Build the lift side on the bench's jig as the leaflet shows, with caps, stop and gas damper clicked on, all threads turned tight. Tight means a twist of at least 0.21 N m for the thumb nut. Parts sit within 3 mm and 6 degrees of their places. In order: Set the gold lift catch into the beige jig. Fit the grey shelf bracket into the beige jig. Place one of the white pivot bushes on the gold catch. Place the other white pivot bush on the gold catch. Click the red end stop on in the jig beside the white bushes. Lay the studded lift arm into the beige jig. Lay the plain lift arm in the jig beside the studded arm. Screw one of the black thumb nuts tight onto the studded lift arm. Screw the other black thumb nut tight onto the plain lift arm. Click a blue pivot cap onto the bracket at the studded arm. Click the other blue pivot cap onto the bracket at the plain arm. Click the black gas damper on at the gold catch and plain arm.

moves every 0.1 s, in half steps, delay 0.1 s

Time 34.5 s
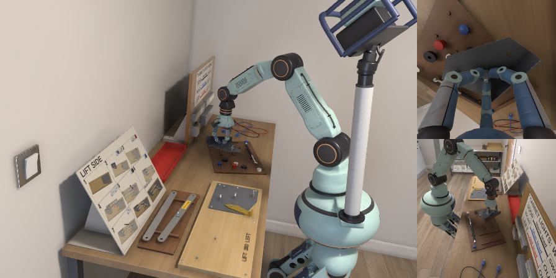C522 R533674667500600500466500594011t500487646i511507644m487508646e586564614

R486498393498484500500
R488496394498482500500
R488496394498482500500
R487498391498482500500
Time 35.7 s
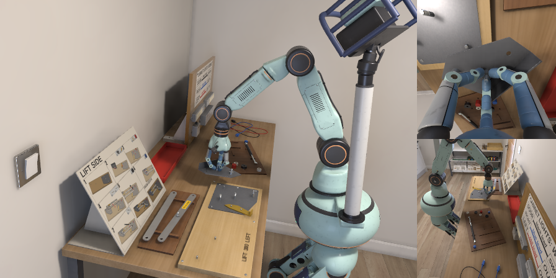C522 R525674593501600501431500572011t500487646i511507644m487507646e589554585

R487498391498482502500
R488498394498482502500
R488498394498484500500
R486496393498484500500
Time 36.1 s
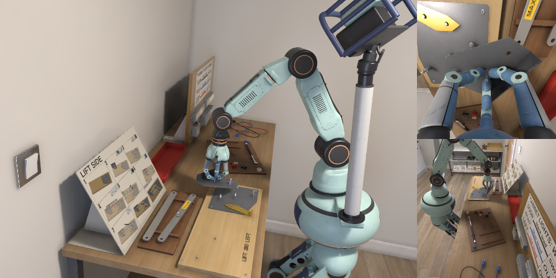C522 R522675570500600501422500563011t500487646i511507644m487507646e587554577

R487496391498482500500t499519488
R487498391498482500500
R486498393500482500500
R486498393500482500500i479488486m524485482
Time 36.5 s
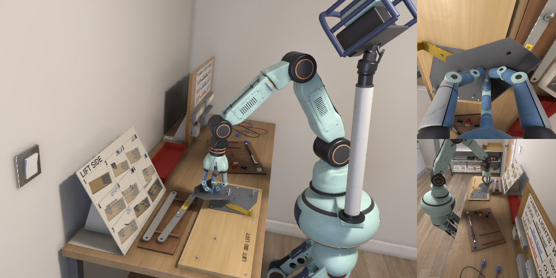C522 R520674546500600500415500552011t500487645i511507644m487508646e583557568

R487498391498484500500t499520488i479487485m525485481
R487498391498484500500t499520488i478487485
R488498394498482500500t499520488
R488500394498482502500t499514492i483491488m521489485
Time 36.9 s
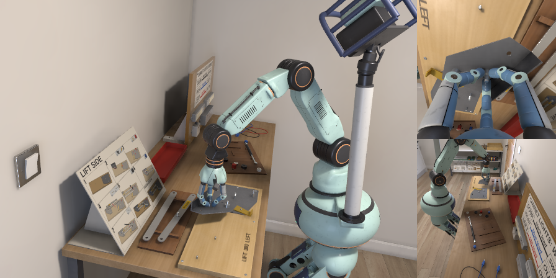C522 R517674523501600501409500541000t500493643i507504642m491504643e579563557

R488506394498484502500t500510495i486492490m516492490
R488510396500484500500t500509495i487492491m514493491
R490510425500488500500t500491504i507503505m494504504
R496506467i507503505
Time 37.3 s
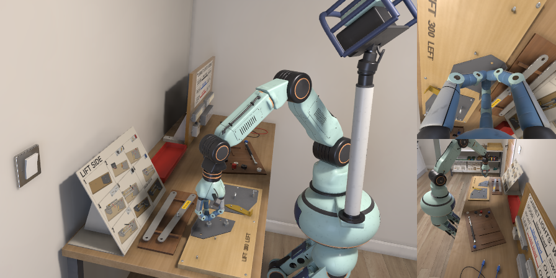C522 R515675500500600501404500529000t500494643i505504642m493503642e575571545

R499500496m495504504
Rt500497502
hold
hold
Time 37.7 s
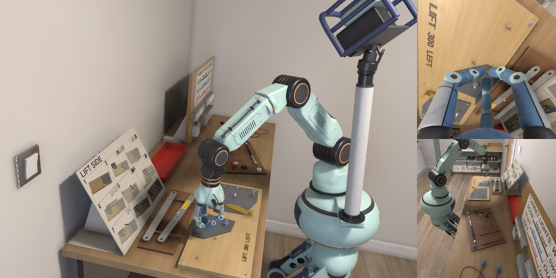C522 R514676495500600501404500527012t500486646i512506646m488507647e574573543

R501496504
R502494513
R506494532500502500500
R508498551500504500500t500495500i505503500m496502500
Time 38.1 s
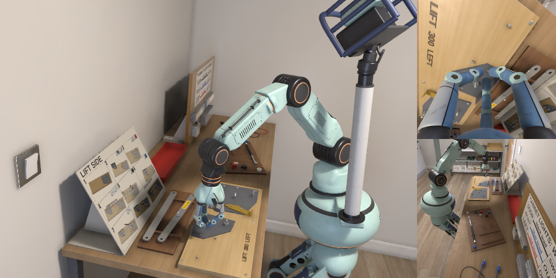C522 R514675497500600500404500527012t500486647i512507647m488507647e575572544

R511506567498506500500t500490500i509505500m492505500
R510512573498506500500i508505500
R510520561500504500500
R508524542
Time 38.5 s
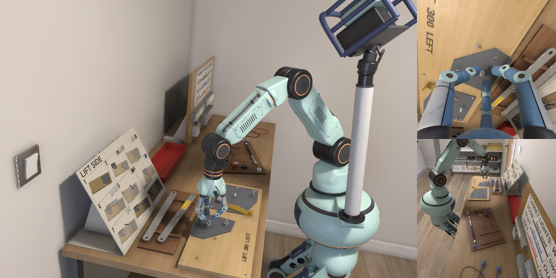C522 R516676510500600499405500530027t500478647i519510647m482511647e577567551

R504520521500502500500
R500514508
hold
hold
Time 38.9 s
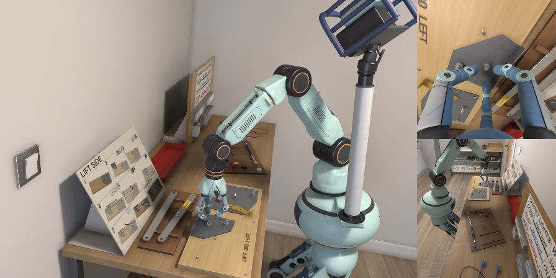C522 R517680516500600499405500532032t500476647i521512647m480512647e576566553

hold
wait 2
R500502498
R500504498
R502508498502500500500
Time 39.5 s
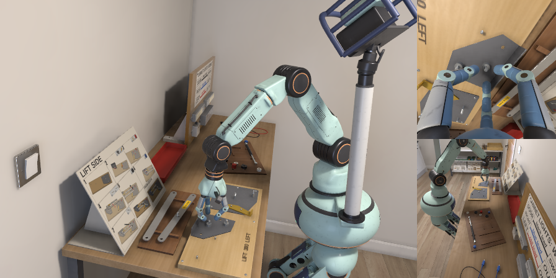C522 R517681515500600499405500532032t500476647i521512647m480512647e576566553

R502510498
R500510498
R500510500
R500512500
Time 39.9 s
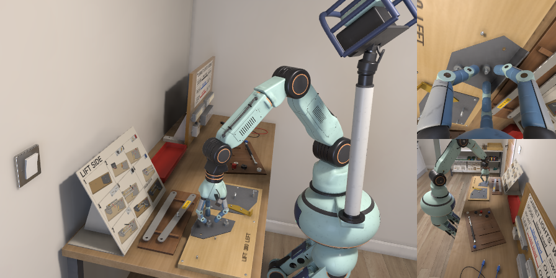C522 R518683515500600500405500532032t500476647i521512647m480512647e576567552

R500512500
R500510500
R500510500
R500510500
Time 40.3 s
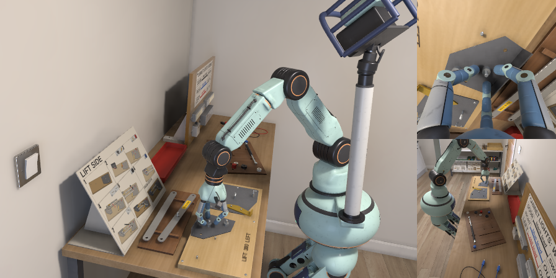C522 R518685515500600500405500532032t500476647i521512647m480512647e575568552

R500510502
R500510502
R500510500
R500512498
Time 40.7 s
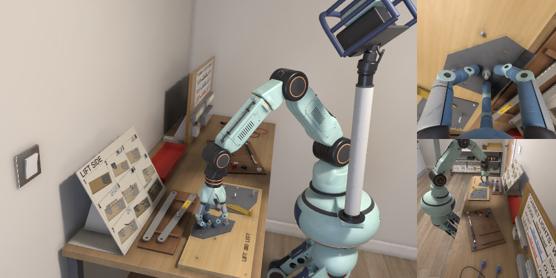C522 R518687515500600500405500532032t500476647i521512647m480512647e574569551

R500512500
R500510500
R500500500
Rm499500500
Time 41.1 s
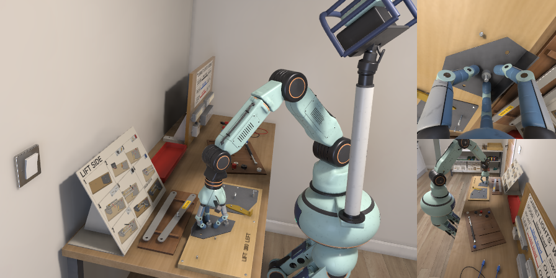C522 R518689515500600500405500532032t500476647i521512647m480512647e573570551

hold
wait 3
Rt500505500i493496500m507496500
Ri491495500m509495500
Rt500506500i496497500m505497500
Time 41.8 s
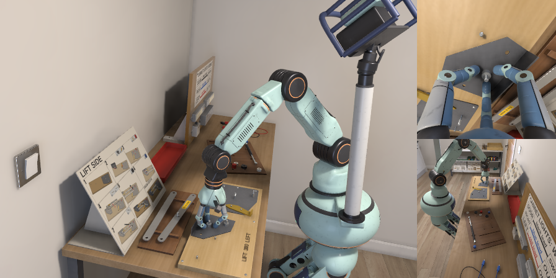C522 R518689515500600500405500532026t500478647i518510647m482511647e573570551

Rt500505500i496498500m504497500
Rt500502499i498499499m503498499
Rt500510494i485492491m515491491
Rt500517490i477486484m524486483
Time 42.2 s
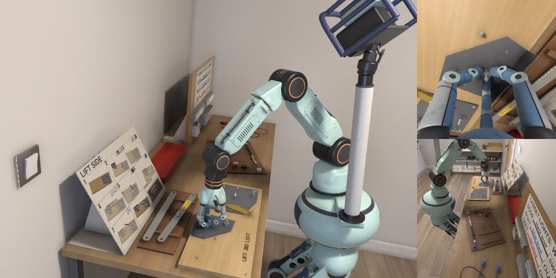C522 R518689515500600500405500532016t500483647i514508647m486508647e573570551

Rt500517490i476487483m525486482
Rt500514493i480489487m522488486
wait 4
R500498500
hold
hold
R500490500
R501480496
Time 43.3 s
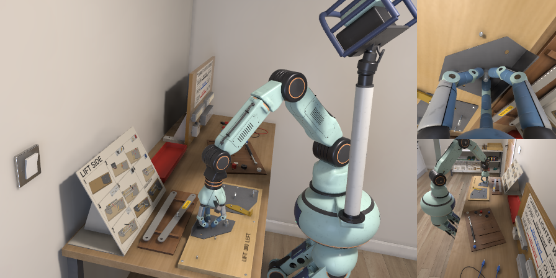C522 R518689515500600500405500532012t500485645i511506645m487507646e573570551

R497470483500498500500
R494466468500496500500t500516491i478489486m523488484
R492468447500494500500t500519489i475488483m526486481
R489478431500492500500t500521487i473486480m528484478
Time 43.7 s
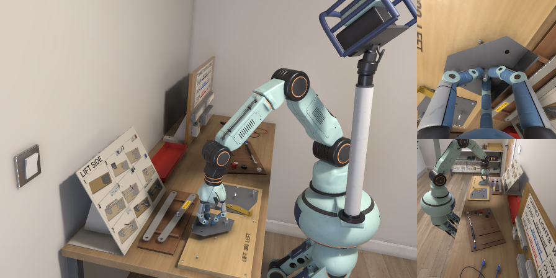C522 R517683510500600500405500530012t500485645i511506645m487507646e575569550

R487490420500492500500t500522486i472486478m530484476
R486498418500492500500
R488506426500492500500t500518489i476487480m526486478
R491516441498494500500t500515491i481490485m522487482
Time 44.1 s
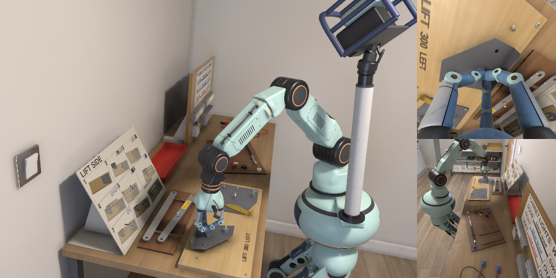C522 R514681493500600501403500524000t500491642i504501640m495503642e573574542

R495518464498496500500i481491486m521488483
R497512485t500494503i504504504m497502502
Rt500503499i494499498m508496496
Rt500493504i508506506m494504504
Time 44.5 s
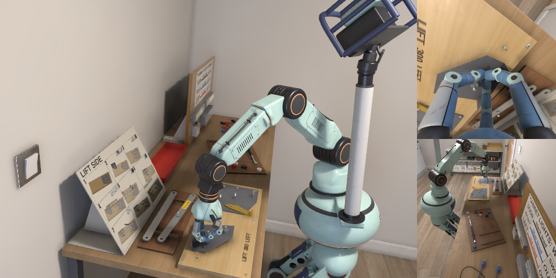C522 R513684487500600500402500522000t500490643i505501641m494503643e571580537

R500500500t500499501i500502501m502499500
R500494500t500497503i506506504m495503503
R500486500i504503502
R501476504500500498500
